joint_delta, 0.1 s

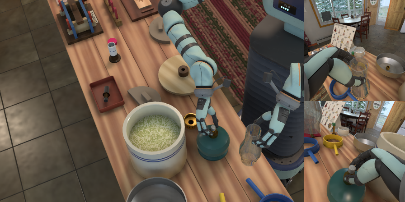R joints 67 45 -69 100 50 -50 105, 558 -8 128, 0 54 -84, 100 6 4, 23, tips 13 21 105, 18 57 105, 3 57 105. L joints 53 24 -10 114 148 128 -143, 594 164 314, 41 -49 -77, -76 -65 1, 36, tips 13 -14 104, 18 -63 105, 4 -62 105. Torso joints 241. Base. Camera 1182 441 1367, -38 -45 -81, -66 75 -10

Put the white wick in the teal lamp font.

R518510498512520490502528t500484500i500516500m500517500 L499500500500500499500485t502489498i500507499m500503499 B500500500
